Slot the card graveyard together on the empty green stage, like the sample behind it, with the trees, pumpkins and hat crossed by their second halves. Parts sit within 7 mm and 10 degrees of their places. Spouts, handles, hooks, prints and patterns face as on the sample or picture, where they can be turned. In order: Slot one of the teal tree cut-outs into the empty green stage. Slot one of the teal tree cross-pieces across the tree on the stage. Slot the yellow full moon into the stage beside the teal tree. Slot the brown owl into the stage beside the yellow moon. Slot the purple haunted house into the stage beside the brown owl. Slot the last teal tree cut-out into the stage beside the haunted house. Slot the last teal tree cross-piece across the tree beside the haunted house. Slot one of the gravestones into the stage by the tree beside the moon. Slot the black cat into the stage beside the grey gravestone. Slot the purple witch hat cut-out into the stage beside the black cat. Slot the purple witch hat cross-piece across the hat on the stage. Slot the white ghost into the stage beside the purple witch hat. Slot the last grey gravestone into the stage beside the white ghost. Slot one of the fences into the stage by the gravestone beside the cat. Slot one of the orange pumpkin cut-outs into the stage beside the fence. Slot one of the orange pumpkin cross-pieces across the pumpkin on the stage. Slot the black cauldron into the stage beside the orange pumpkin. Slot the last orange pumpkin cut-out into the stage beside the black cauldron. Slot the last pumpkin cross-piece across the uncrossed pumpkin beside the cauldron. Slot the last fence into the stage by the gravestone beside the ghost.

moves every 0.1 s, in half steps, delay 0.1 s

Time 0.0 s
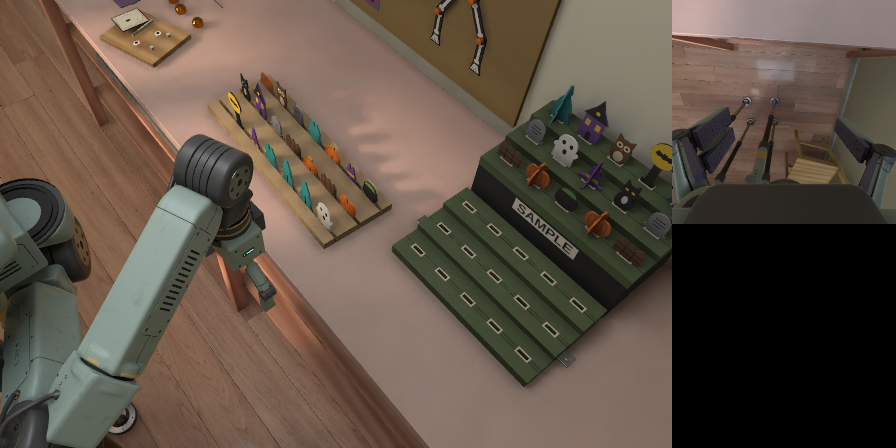C555 R469691359500600500565500424120e423669292

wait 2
R500498503
R499498508
R499496514503502500500e511504503
R498496518e517508504
R496494522504502499500e519506507
R494492529506502500500e524506508
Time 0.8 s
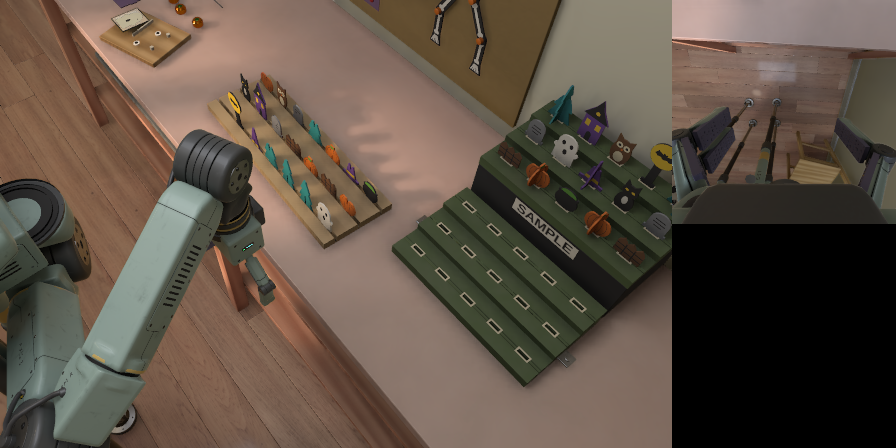C555 R468690362500600501564501423120e425669293

R494492535506504500500e529506512
R494492538507504502500e532506515
R489490542507504502500e536508516
R485486546507504502500e541510519
R482486548508504503500e544512522
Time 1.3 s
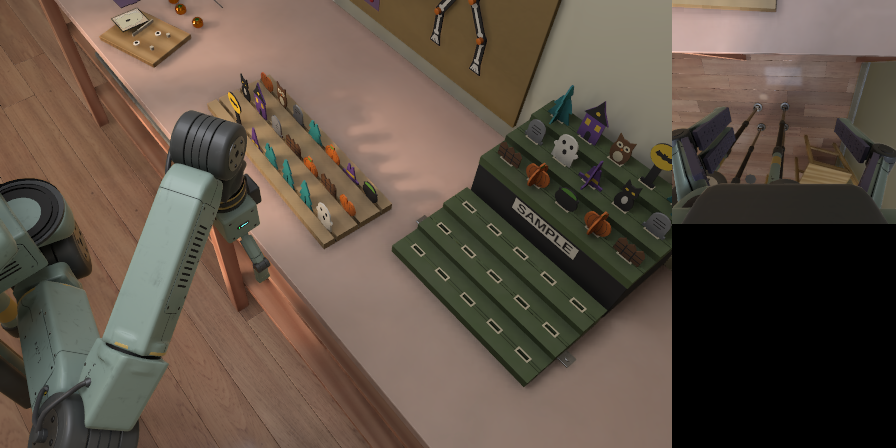C555 R466688372500600507561506421120e433671296

R479486551508504506500e545510527
R476484551508504506500e548512530
R471482552509504508500e553516536
R467482553509506508500e553516539
R461480556509506510500e555516544
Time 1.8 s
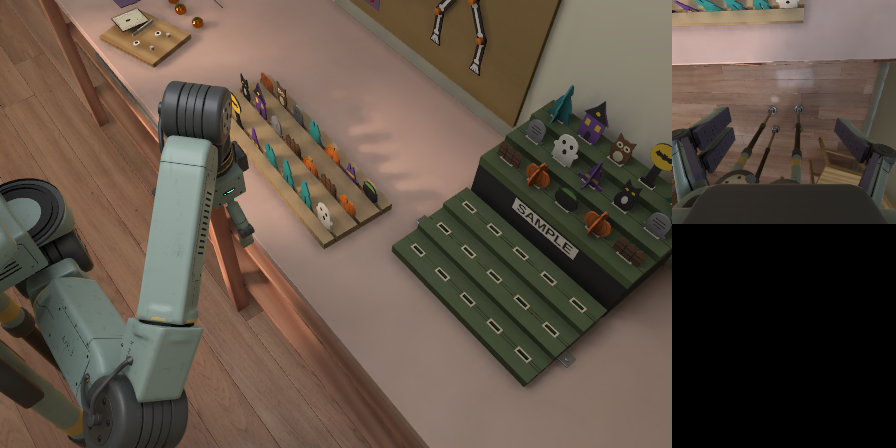C555 R460683385496599514558514419120e446674304

R457480554508506512500e554512549
R452478551509506513500e555518553
R448478546508506515500e555520558
R444478545506504516500e557522567
R441478539505504517500e552520571
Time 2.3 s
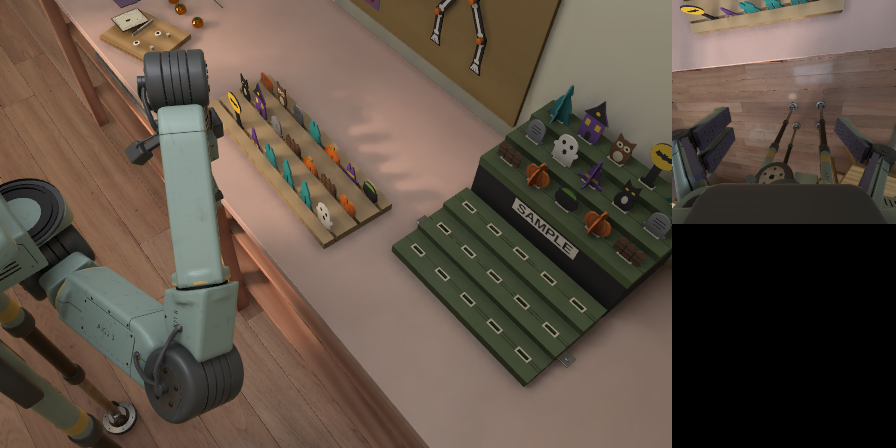C555 R448677400486596522550526418120e461678318

R437476535502504520500e551518578
R436478527500504521500e547522584
R434478522499504523500e544524589
R434478513494504524500e538522594
R434478507492504524500e535524603
